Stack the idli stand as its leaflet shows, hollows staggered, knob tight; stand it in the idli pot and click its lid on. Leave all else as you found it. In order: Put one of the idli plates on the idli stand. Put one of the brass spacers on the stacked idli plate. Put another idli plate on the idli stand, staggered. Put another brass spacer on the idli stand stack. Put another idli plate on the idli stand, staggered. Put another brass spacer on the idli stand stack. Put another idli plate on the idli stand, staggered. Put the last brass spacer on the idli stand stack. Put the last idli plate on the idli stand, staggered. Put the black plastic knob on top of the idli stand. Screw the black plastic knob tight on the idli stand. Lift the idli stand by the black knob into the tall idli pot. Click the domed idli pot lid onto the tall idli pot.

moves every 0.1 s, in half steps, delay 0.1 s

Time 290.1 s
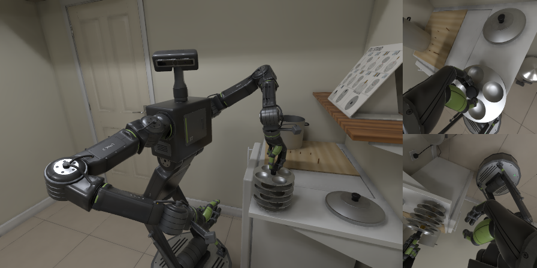C519 R510616394560495580496599509016t515531624i523563625m506563625r490540566l479539560e410565365 L570602434472594479425466443028t515473624i524431625m506431625r490460563l479461558e574518499

L503498499499574502500r500500497l501499498
L502498497499594502500r500500497l501499498e517510530
L500498496499600502500i498515496r500500497l500499498
L499498494501602503500t502472490i498513496m500514495l500500498
L496500495501604503500t501474491i498513497m500513496r500499497l500500498e520522529
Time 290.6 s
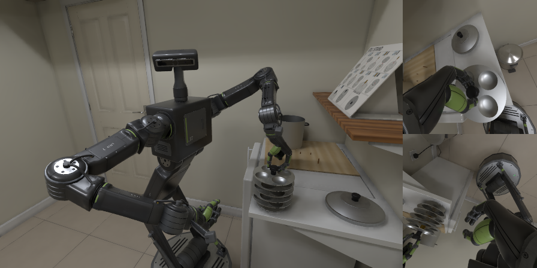C519 R510616394560495580496600509016t515531624i523563625m506563625r490540566l479539560e410565365 L570602434466594504407466512027t516474624i524431625m506432625r491460559l479459554e578521505

L494500494501604503500t501475492i498512497m500512496l500499498
L493500496501604503500t501477492i498511497l500499498
L492500497499606502500t502478493m500511496r499499499
L491500499499604502500t502479494i499509498r499499499e515532514
L490500501502604501500m500510497r499498499
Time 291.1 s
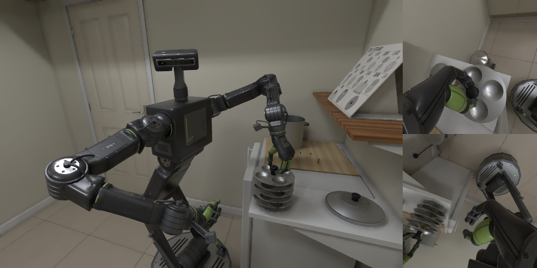C519 R510616394560495580496599509016t515531624i523563625m506563625r490540566l479539560e410565365 L570602433482594529451466580028t514474624i523432625m506432625r490459557l478459552e583529512

L489500502502606501500t502477493i499509498
L489500502502604504500
L490500505502604504500e509536486
L490500505502606501500
L490500508502606501500
